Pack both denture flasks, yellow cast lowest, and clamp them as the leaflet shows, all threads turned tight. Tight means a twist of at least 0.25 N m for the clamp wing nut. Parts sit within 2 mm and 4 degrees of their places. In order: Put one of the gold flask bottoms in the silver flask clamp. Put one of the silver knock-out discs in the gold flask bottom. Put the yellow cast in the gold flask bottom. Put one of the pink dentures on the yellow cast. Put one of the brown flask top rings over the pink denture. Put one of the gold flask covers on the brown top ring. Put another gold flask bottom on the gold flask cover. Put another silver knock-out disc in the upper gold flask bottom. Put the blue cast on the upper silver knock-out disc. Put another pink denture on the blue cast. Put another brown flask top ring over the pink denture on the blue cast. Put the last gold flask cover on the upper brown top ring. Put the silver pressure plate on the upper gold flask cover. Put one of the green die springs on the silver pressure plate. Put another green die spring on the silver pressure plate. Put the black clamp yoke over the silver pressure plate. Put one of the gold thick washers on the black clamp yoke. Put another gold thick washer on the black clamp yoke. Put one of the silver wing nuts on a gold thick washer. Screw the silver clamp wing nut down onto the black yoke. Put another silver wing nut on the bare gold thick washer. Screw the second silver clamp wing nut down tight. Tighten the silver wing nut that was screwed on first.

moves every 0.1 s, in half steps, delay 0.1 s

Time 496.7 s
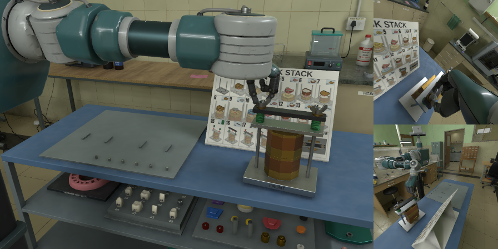C525 R550576460501600503599500488010t500529623i518564625m507543573r490540565l479539558e519525377

hold
hold
R495498491496492500500
R495500491496480500500
R495500491497472501500e488514474
R497500492497472501500e489518473
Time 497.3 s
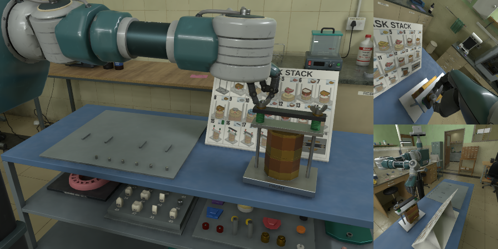C525 R550576459501600502600499498011t503528623i518564625m507543573r490540565l479539558e518525375

R496500494497470501500
R496500494498470499500
R498500495498468499500
R497500496498468499500
R497500496499468502500
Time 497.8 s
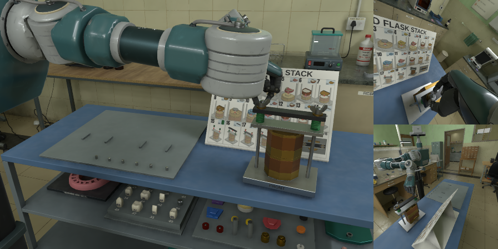C525 R550576459501600502597499526011t511528624i516564625m507543573r490540565l479539558e515529369

R497498496500466500500
R497498496500466500500
R496498498500468500500
R496492498500480500500
R496482500t501499500i500501500m499500502r500500501l500500501
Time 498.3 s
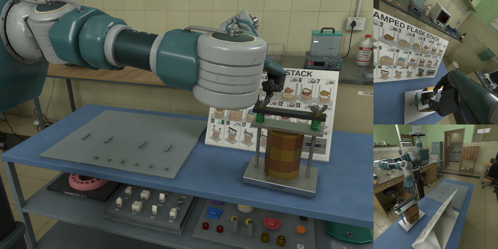C525 R550576458500600502586499551011t515528625i515565625m507543573r490540565l479539558e512530363

R496472500
R497464501t500499500
R497464501
R498470499
R496482498
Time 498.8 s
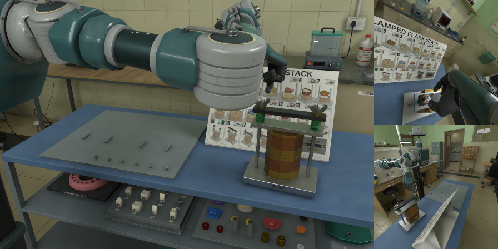C525 R550569458501600502585499552012t515527625i515566625m506543575r490540566l479539559e512530363

hold
hold
hold
R526498488500488500500e494510493
R556498476500478500500e491514487
R584500462500468500500e489516486
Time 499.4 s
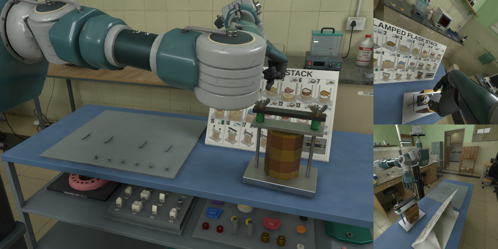C525 R551568458501600501584499555012t515527625i515566625m506543575r490540566l479539559e512531363

R596500457500464500500e494508493
R601498455500460500500e501502503
R598498456500462500500e510494516
R583496464501468498500e512494521
R562496472501474498500
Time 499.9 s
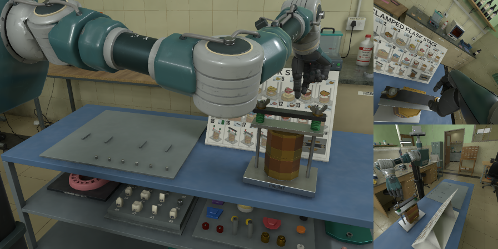C525 R575568447499600501564500577012t515527625i515566625m506543575r490540566l479539559e512532363

R532498484
R510498494499494497500
R496498498
hold
hold
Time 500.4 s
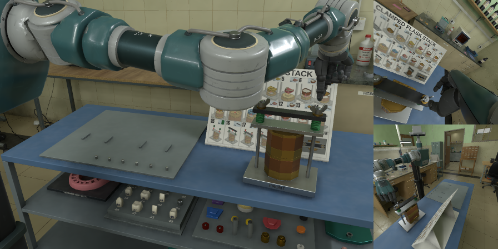C525 R584568444500600501554499584012t515527625i515566625m506543575r490540566l479539559e514531366

hold
R496514498
R496528498500502500500
R496534498
R496528498
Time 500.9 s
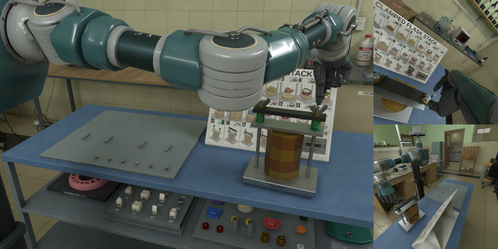C525 R584571443500600501555499584012t515527625i515566625m506543575r490540566l479539559e513531365

R496524498
R496520498
R497512501
hold
hold
